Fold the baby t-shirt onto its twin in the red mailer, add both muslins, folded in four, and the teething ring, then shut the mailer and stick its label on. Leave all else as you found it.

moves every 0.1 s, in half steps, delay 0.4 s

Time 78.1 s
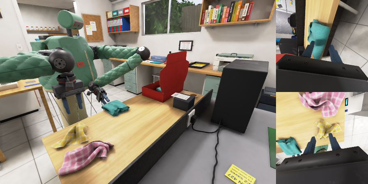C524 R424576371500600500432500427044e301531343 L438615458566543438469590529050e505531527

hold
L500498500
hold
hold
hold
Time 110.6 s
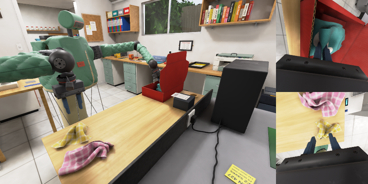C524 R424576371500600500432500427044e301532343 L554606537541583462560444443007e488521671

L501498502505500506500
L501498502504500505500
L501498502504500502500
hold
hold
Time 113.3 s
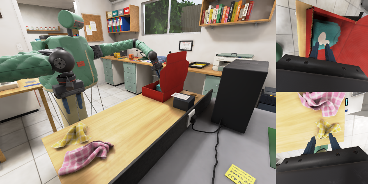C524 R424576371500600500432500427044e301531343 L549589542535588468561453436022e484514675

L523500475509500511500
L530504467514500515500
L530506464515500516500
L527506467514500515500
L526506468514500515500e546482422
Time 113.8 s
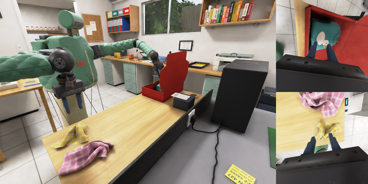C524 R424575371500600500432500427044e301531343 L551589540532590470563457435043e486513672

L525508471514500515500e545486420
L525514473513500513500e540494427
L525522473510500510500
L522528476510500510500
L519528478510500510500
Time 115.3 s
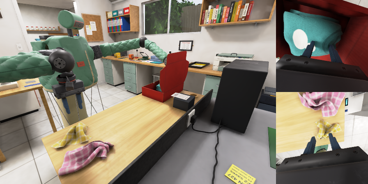C524 R424575371500600500432500427044e301531343 L566605523505600495570493429050e508511634

hold
hold
hold
hold
R500496503500502500492 L498488501500500500490
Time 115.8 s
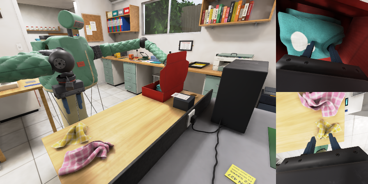C524 R424576371500600500432500427044e301531343 L566609523505600496570493429050e509512633

L497476502500502500490
R497498502498504501500 L497462502499502498490
R496498501498506501500 L496452505499502498490
R494498499500506500500 L495448504500502500490
R493498500500506500500 L494452505500504500500e498480497
R493498500500506500500 L494456505500504500500
R492498499500510500500 L490458503500506500500
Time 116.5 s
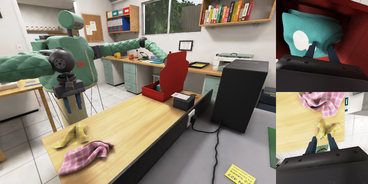C524 R424576371500600500430500428036e301531343 L566605523506600496569493428040e508511634

R485500494500518500500 L478460494501512502500
R477502490499526498500 L459460483501518502500
R467502483499532498500 L437462467503522500503
R459504479500534500500 L420462455503522500500e507478470
R456506476500532500500 L410466445504522502500e510476460
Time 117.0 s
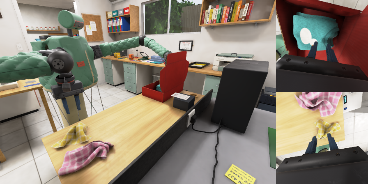C524 R422576370500600500426500433036e299531343 L564593523506600495567493426030e506506636

R456506476500532500500 L410472438502522503500e514480452
R461506479500532500500 L413482433501522502500e516484442
R467506483500530500500 L423490436501522502500
R472506486500526500500 L430496435501518502500
R473506485500524500500 L435498434501516502500
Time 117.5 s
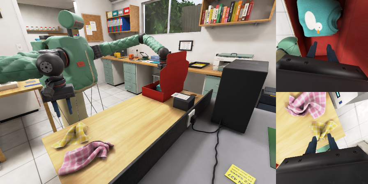C524 R414578365500600500411500455036e289531347 L548584514504600497552495415033e506500633

R475506487498522501500 L436498433501516502500e517492427
R474506489498522501500 L435500434501516502500e516494422
R474506489500522500500e485506507 L433498433500514500500e514496423
R476506488500522500500 L431500429500514500500e514500419
R479506489499522498500 L434500430501516502500e512500417
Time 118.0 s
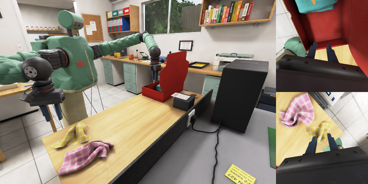C524 R405580360500600501402500480036e279530351 L528582496503600498536497407033e510497619

R480508490500522500500 L433502428500516503500e510502411
R480506490500522500500 L433502428498516501500e507502407
R481506492500522500500 L430502428500516500500e505504408
R481506495500524500500 L431500429500516500500e501506403
R484508495500524500500 L433500428501516502500e499506403
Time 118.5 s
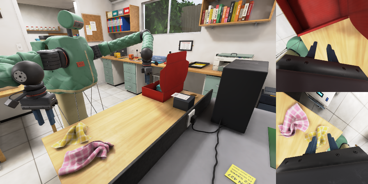C524 R399583356500600500400500500036e273530354 L511582477502600499523499403033e513494600

R485508494500522500500 L434502430501516502500e496508402
R486506495499522498500 L435502429500514500500e493510402
R489506499499522498500 L434502430500514500500e491512406
R490506500500520500500 L434504430498514501500e488514406
R493506500502516499500 L437504430498512501500e485514408
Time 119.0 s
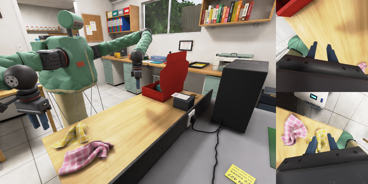C524 R395586354500600501402500521036e268530357 L493584458501600500508500400033e513493578

R494506502502514499500 L437504427500510500500e480516402
R494508502502512499500 L436506423500510500500e476518400
R494508502503512498500 L436506420500510500500e472520398
R494508502503512498500 L438508419500510500500e468520399
R494506502503512498500 L436510416497510500500e464524397
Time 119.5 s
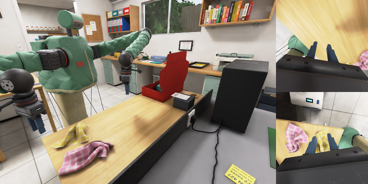C524 R392589352501600501408500538036e265529359 L476585439500600500496500400033e510494556

R494506502503512498500 L438512416497510500500e461528399
R496506501503512498500 L441512419500510500500e459532403
R496506501503512498500 L442514418500510500500e454532404
R496508501502512499500 L445516421497510500500e454534410
R495508504502512499500 L448516426497510500500e453536415
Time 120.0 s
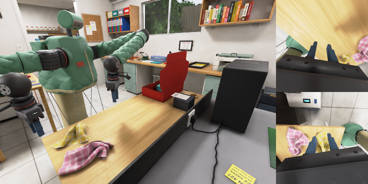C524 R391592352502600503413500549036e264529360 L459588417500600501487501401033e502497531

R496506505503512498500 L453516432499510498500e452536421
R498506504503512498500 L458516439500510500500e454534430
R498506501503512498500 L462516444498508501500e455534434
R498506501502510499500 L467518450498508501500
R500504503502508499500 L470520457499508498500
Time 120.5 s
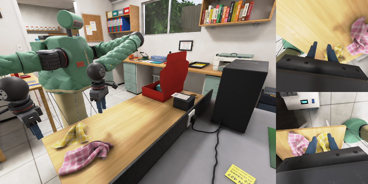C524 R390595352504600505419500558036e262529361 L445593395500600501478501402033e491504509

R500504503502506499500 L475520464499506498500
R500504503500504500500 L476524468499506498500
R497504502500504500500 L480528470500506500500
R500504503500504500500 L483528475498504501500
R500502503 L487524483498504501500
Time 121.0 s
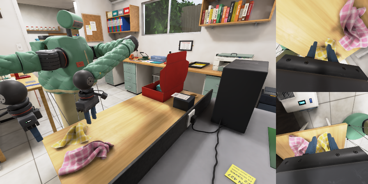C524 R389597352507600507425500566036e261529362 L435598380500600501470501405033e481510494

R500502503500502500500 L493516490
L495506496499502498500
hold
hold
L500496503
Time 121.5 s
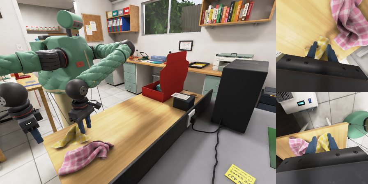C524 R389599352507599508427500568036e261529362 L430606373500600501466501406033e475517487

hold
hold
L500496503
Le489506489
hold
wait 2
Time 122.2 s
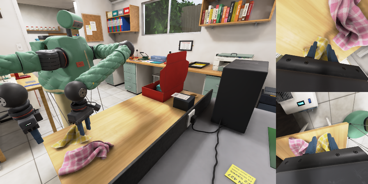C524 R389599352507599508427500569036e261529362 L430607372501600500465500406033e474518486

L500504503
L501514502
L501524502
L501530502
L500528500
L500524500
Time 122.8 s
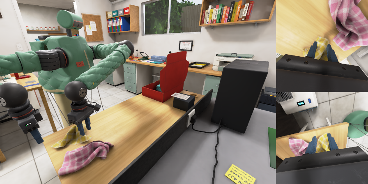C524 R389599352507599508427500569036e261529362 L430607372501600500465500406033e474517486

L500518503
L498516504
L500512503
L500510503500500500497e491534489
L500506503e495540494
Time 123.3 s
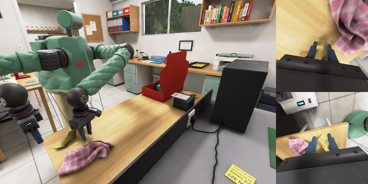C524 R389599352507599508427500569036e261529362 L430615371501600500465500406033e474522485

R500496503 Le495538494
hold
hold
hold
hold
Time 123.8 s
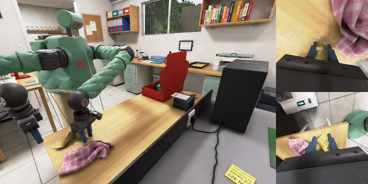C524 R389599352507599508427500569036e261529362 L430618371500600500465500406031e474527485

hold
L500502503500500500503
hold
hold
L500502503500500500497
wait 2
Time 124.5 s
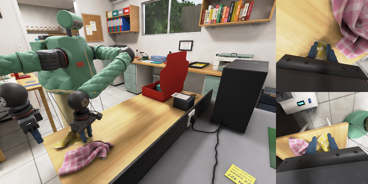C524 R389599352507599508427500569036e261529362 L430618371500600500465500406030e475529486

L498502504500500500497
hold
L498502501500500500497
hold
L498502504500500500497
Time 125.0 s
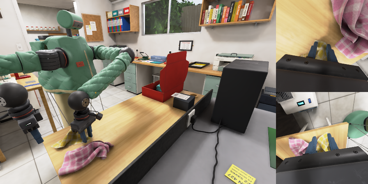C524 R389599352507599508427500569036e261529362 L431618371500600500465500406030e475529486

hold
L498502504499500498497
hold
L498502501502500499497
hold
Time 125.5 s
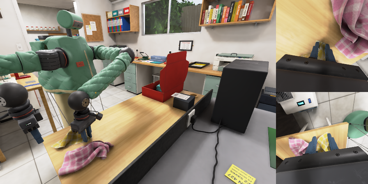C524 R389599352507599508427500569036e261529362 L431618371500600500465500406021e475529486

L497502502500500500497
hold
L500502503500500500497
hold
hold
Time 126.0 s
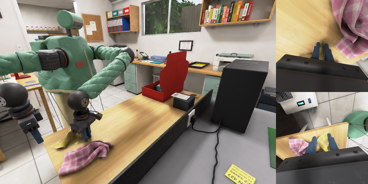C524 R389599352507599508427500569036e261529362 L430618371501600501465501406015e475529485

hold
hold
L498502504500500500497
L498502504500500500505
L498502504500500500505
hold
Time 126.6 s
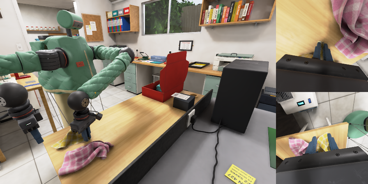C524 R389599352507599508427500569036e261529362 L430618371500600500465500406010e475529486

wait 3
L501494504
L502486506500502500500
L503480508500506500505
L504476512500508500500
L508480517500512500500
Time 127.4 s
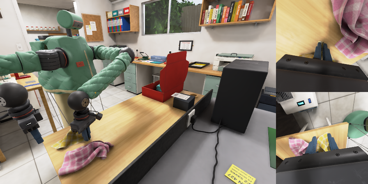C524 R389599352507599508427500569036e261529362 L430618371500600500465500406007e475529486

L512486519500516500505
L517492522500516500500
L519492525500516500500
L523494530500518500500e515498516
L524494532500518500500e515496516
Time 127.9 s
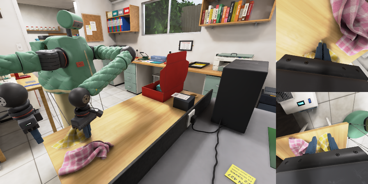C524 R389599352507599508427500569036e261529362 L432614373500600500460500409003e477527488

L519494528500514500500e513506513
L515496523500510500500e508510507
L508498514e501508502
Le495512494
hold
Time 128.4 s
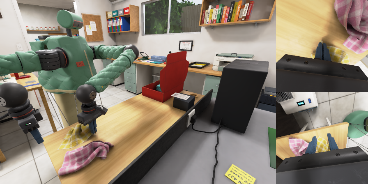C524 R390599352507599508427500569036e261529362 L437613380500600500446500416002e483525494

hold
L500496503
hold
R502498503499492498500 L500496503498502501500
R508498504497484500500 L500496503497502502500
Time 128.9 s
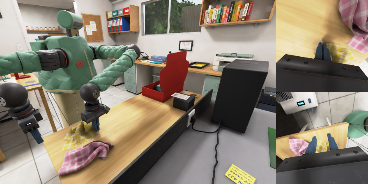C524 R389599352507599508427500569036e261529362 L440613382500600500442500418002e485525497

R514500505497476500500 L500498503494502505500
R519502505496470501500 L500498503492504506500
R521506504496466501500 L500498503490504507500
R520506507496466501500 L497496502490504507500
R520506507496466501500 L498496501492504506500
R522506509494466499500 L497496502492506506500
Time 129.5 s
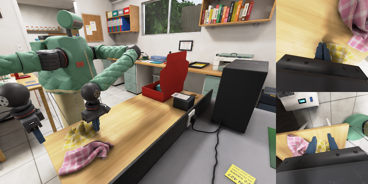C524 R391600352507600507421501561036e263529361 L440613382498600498441497419002e487526498

R522508509496466498500 L497496502492504509500
R524508512497466500500 L498496504492504509500
R527510512496466501500 L502498503492504506500
R531512514496466501500 L501498502492504503500
R532514516497466502500 L498496501495506504500
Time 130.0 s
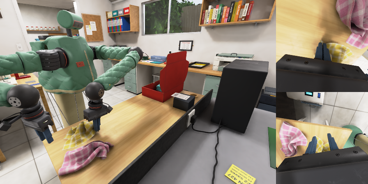C524 R397602353504600505406502534036e270529356 L440613382492599491438488422002e490529502

R533514517497466502500 L497496502495506504500
R532516516496466501500 L497496502494504505500
R529518515496466501500 L498496504492504503500
R521518514497466502500 L500496503492504503500
R514516512498468501500 L500498503495504504500
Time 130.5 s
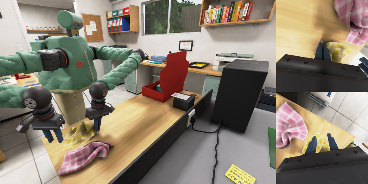C524 R405606356502600503400502503036e279530351 L440613382486598485436480426002e493533506

R506516505498480501500 L498498501497504502500
R502516503 L498496501
R500516503
R500514503
R500514503
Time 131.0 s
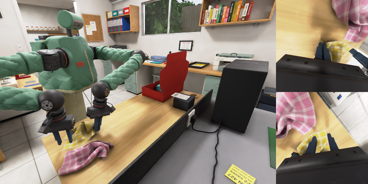C524 R411611359500600501404500473036e288532347 L440613383482596481434474429002e495535509

R500514503
R500510503
R498506501
R498502501
hold
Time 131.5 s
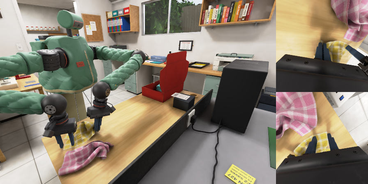C524 R412616359499600500405500470036e290533347 L440613382482596480434473430002e495536510

hold
R497500502500500500497
R497500502500500500496
R497500502500500500508
R500500503500500500497
